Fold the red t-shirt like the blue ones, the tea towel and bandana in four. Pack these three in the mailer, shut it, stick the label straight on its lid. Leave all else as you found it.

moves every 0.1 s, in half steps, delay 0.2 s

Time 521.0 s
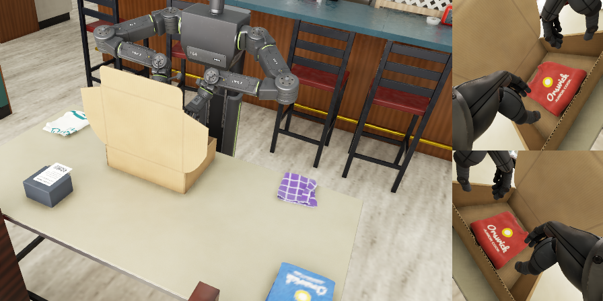C535 R450714614499600500493500400041t512513604i517566605m504566605r489567603l477568592e383663671 L484714599499600500569501572040t513487604i517434606m504434605r489434602l477432592e574666595

B512442497
B513441497
B512446498
B510455498
B507468498
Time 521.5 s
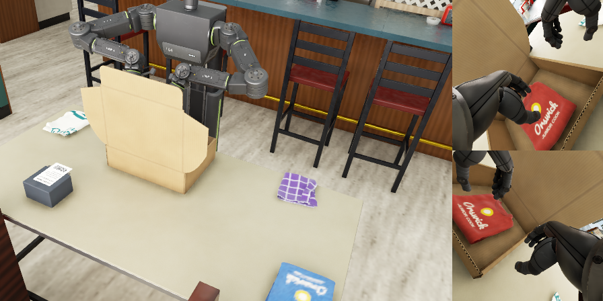C535 R417714621500600500492500400041t512513604i517566605m504566605r489567603l477568592e352663678 L451714605500600500570500571040t513487604i517434606m504434605r489434602l477432592e542666600

B504483499
hold
hold
hold
hold
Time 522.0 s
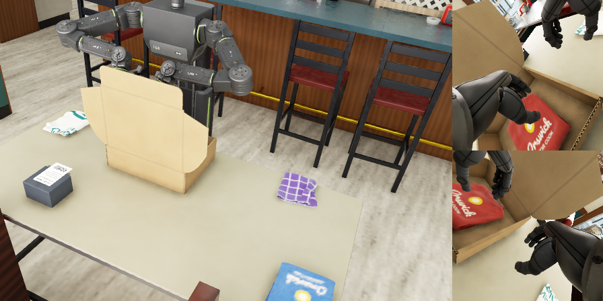C535 R409714622500600500492500400041t512513604i517566605m504566605r489567603l477568592e343663680 L443714607500600500570501571040t513487604i517434606m504434605r489434602l477432592e533666602

hold
hold
hold
hold
hold
